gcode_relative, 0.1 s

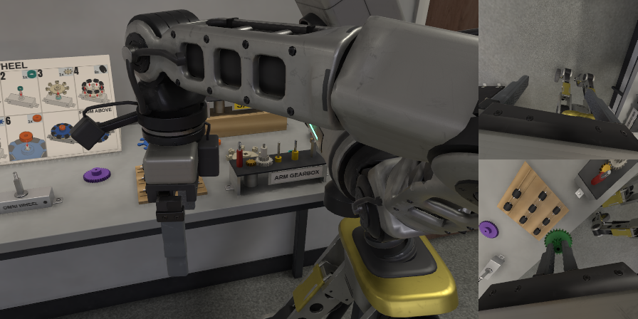R 375 -205 187, 0 0 -100, -95 32 0, 16. L 317 251 257, 0 0 -100, 0 -100 0, 110. Base. Camera 263 629 542, -3 -89 -46, -100 4 0

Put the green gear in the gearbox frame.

T1 G91 G1 X0.0 Y0.0 Z0.0 A0.0 B0.0 C0.0 S0.0
M100 (base) -4.8 0.0 -0.6
